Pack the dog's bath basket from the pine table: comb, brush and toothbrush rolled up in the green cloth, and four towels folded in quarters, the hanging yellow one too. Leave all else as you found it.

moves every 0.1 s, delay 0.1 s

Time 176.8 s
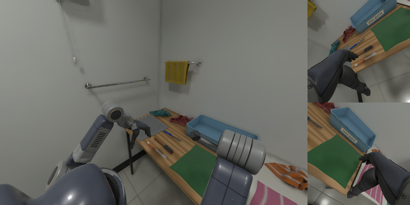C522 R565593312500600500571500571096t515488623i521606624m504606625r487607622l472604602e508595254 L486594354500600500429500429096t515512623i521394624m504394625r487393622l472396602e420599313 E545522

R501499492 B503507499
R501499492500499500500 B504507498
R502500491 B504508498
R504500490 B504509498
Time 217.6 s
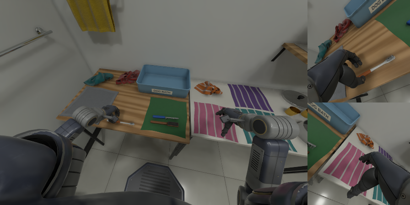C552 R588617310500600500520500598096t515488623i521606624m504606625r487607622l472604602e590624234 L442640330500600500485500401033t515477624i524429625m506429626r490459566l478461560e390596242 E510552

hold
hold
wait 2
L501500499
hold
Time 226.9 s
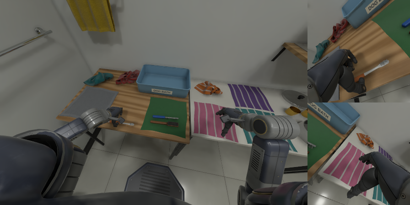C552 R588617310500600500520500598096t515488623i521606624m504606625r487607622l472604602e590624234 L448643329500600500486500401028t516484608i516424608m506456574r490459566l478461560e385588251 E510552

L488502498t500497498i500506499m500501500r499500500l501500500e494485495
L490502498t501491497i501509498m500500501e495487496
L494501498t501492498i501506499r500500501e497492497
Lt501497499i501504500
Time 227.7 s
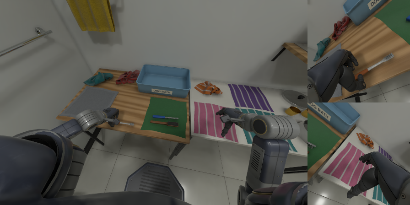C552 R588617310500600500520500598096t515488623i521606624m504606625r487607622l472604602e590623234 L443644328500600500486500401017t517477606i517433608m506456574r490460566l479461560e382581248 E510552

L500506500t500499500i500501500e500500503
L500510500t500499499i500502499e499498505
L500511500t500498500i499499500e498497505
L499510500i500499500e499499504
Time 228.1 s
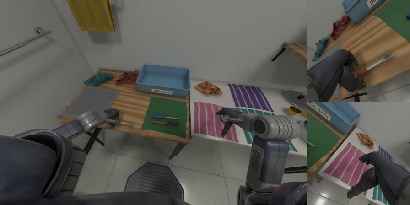C552 R588617310500600500520500598096t515488623i521606624m504606625r487607622l472604602e590623234 L443647329500600500486500401014t517474606i517434607m506456574r490460566l479461560e382581249 E510552

L499508499
L500507499
L500507499
L500506499
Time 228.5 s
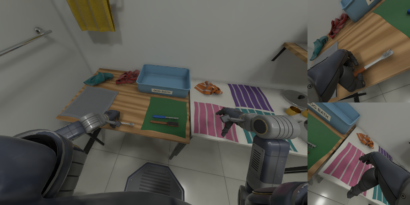C552 R588616310500600500520500598096t515488623i521606624m504606625r487607622l472604602e591623234 L443651329500600500486500401014t517473606i517433607m506456574r490460566l479461560e382582250 E510552

L500505500
L500504500
hold
hold
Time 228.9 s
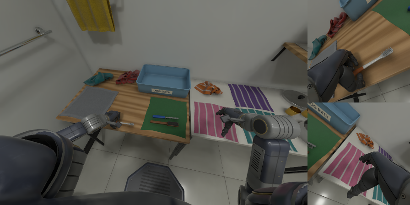C552 R588616310500600500520500598096t515488623i521606624m504606625r487607622l472604602e591623234 L442653329500600500486500401014t517473606i517433607m506456574r490460566l479461560e383583249 E510552

hold
L500501499
L500503499
hold
hold
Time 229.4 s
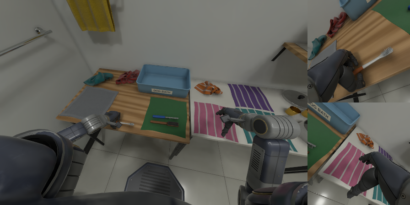C552 R588616310500600500520500598096t515488623i521606624m504606625r487607622l472604602e591623234 L442653329500600500486500401013t517473606i517433607m506456574r490460566l479461560e383584249 E510552

Lt500496500i500503501
Li500504501
Lt500496500i500504501
Li500504500
Lt500498500i500504500
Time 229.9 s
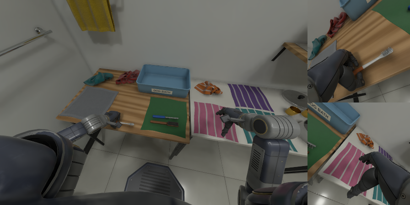C552 R588616310500600500520500598096t515488623i521606624m504606625r487607622l472604602e591623234 L442653329500600500486500401008t517470606i518436607m506456574r490460566l479461560e383584249 E510552

L500501498i500504500
Lt500497500i500504501
Li500504501
Lt500497500i500504500
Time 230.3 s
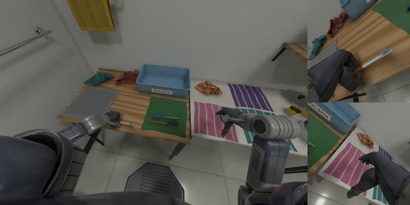C552 R588616310500600500520500598096t515488623i521606624m504606625r487607622l472604602e591623234 L442653329500600500486500401004t517467606i518440607m506456574r490460566l479461560e383584249 E510552

Lt501500499i500501499
Lt501498498i501503498m500500497r500500497l500500498
hold
Lt500497499m500500497r500500497l501500497
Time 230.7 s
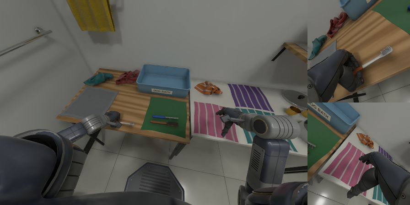C552 R588616310500600500520500598096t515488623i521606624m504606625r487607622l472604602e591623234 L442653329500600500486500401003t517467606i518441607m506456574r490460566l479461559e383584249 E510552

Lm500500497r500500497
Lm500500497r500500497l501499497
Lm500500497r500500497
Li500503500m500500497r500500497l500500498
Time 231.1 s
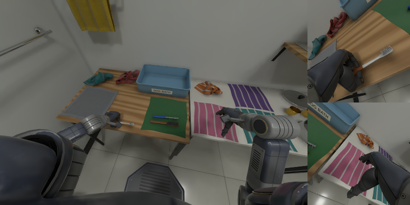C552 R588616310500600500520500598096t515488623i521606624m504606625r487607622l472604602e591623234 L442653329500600500486500401002t517466606i519442607m506456569r490460562l479461556e383584249 E510552

Lm500500497l500500498
L500497499
L500493499t500497499i500504499m500499498r499499499l500499499
L500491499
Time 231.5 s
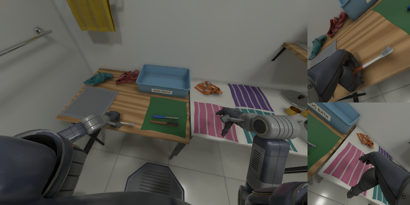C552 R588616310500600500520500598096t515488623i521606624m504606625r487607622l472604602e591623234 L442653329500600500486500401002t517466606i518442608m506456566r491460559l479460553e383584249 E510552

L500490499
L500490499t501496499i501504498r500499499l500499499
L501490499
L500490500
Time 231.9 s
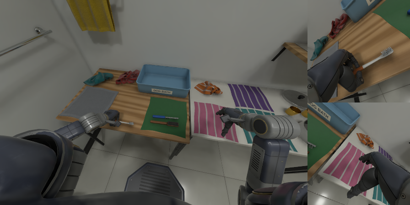C552 R588616310500600500520500598096t515488623i521606624m504606625r487607622l472604602e591623234 L442649329500600500486500401002t517466606i518442608m506455565r490459558l478459552e382581249 E510552

L500491499
L500495499
L500498499
hold
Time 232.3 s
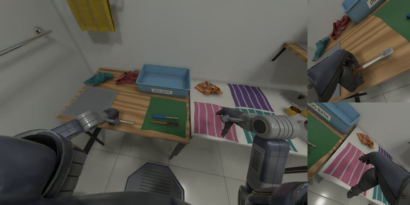C552 R588616310500600500520500598096t515488623i521606624m504606625r487607622l472604602e591623234 L442646329500600500486500401002t518466606i519442608m506455565r490458557l478459552e381579250 E510552

hold
L506498501
L513497502
L517496501
L518496501
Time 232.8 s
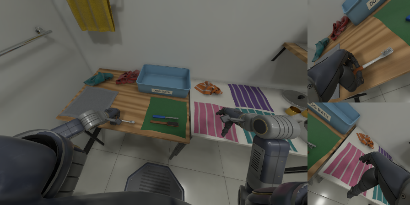C552 R588616310500600500520500598096t515488623i521606624m504606625r487607622l472604602e591623234 L445645329500600500486500401002t518466606i519442608m506455565r490458557l478459552e382581252 E510552

L520497501e506511518
L521498502e507512520
L524498502500499500500e510516522
L527499501
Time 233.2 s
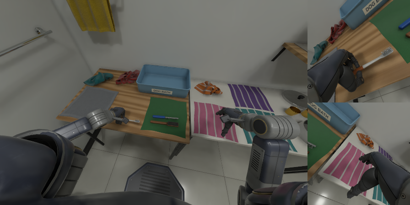C552 R588617310500600500520500598096t515488623i521606624m504606625r487607622l472604602e590624234 L454644330500600500486500401002t518466606i519442608m506455565r490458557l478459552e385587259 E510552

L530499501
L533499502500499500500
L536499502
L537499501
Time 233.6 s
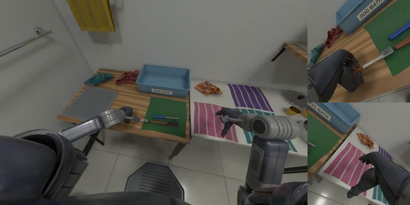C552 R588617310500600500520500598096t515488623i521606624m504606625r487607622l472604602e590624234 L467644331500600500488500401002t518466606i519442608m506455565r490458557l478459552e392596271 E510552

L538499501501499500500e530519533
L538499502e533517532
L538499501e535515528
L537499500500499500500e535512525
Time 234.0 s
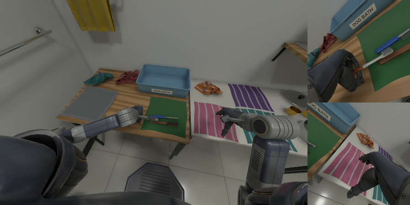C552 R588616310500600500520500598096t515488623i521606624m504606625r487607622l472604602e590623234 L483644332500600500489500401002t518466606i519442608m506455565r490458557l478459552e405604284 E510552

L534499500
L532500500
L531500500
L531500500501499500500
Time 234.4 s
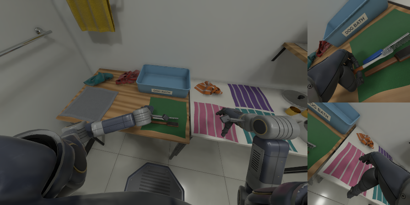C552 R588617310500600500520500598096t515488623i521606624m504606625r487607622l472604602e590624234 L498644333500600500490500400002t518466606i519442608m506455565r490458557l478459552e419609294 E510552

L530501500e529501516
L528503500e526499515
L522503500e520499510
L514503500500500499500
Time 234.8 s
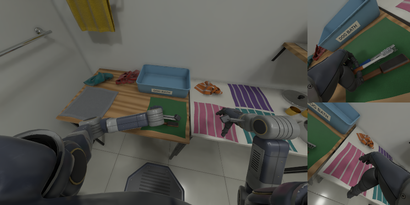C552 R588617310500600500520500598096t515488623i521606624m504606625r487607622l472604602e590623234 L512645333499600500491500400002t518466606i519442608m506455565r490458557l478459552e432610301 E510552

L506505499
L501507499
L499508500
L499509500
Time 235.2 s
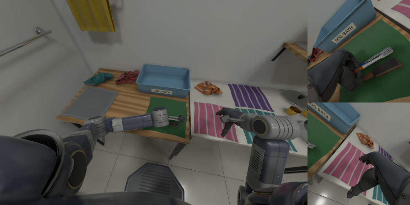C552 R588617310500600500520500598096t515488623i521606624m504606625r487607622l472604602e590624234 L516647333500600500491500400002t518466606i519442608m506455565r490458557l478459552e436611301 E510552

L500506499
hold
hold
hold
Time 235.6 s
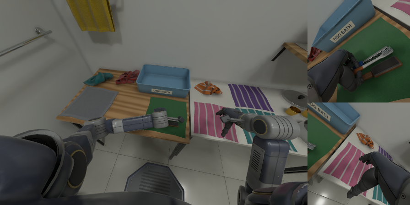C552 R588617310500600500520500598096t515488623i521606624m504606625r487607622l472604602e590624234 L516650333500600500491500400002t518466606i519442608m506455565r490458557l478459552e435611300 E510552

hold
L499499499
L498499499
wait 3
Lt500498500i500502499
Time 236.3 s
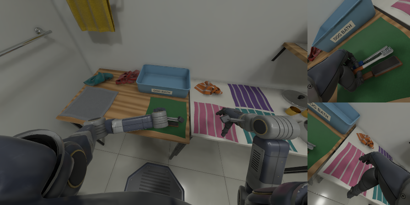C552 R588617310500600500520500598096t515488623i521606624m504606625r487607622l472604602e590624234 L515650333500600500491500400002t518466606i519442608m506455565r490458557l478459552e435612300 E510552

Lt499500500i500501500
Lt500501500i500498500
Lt500503500i500497500
Lt501504500i500496500
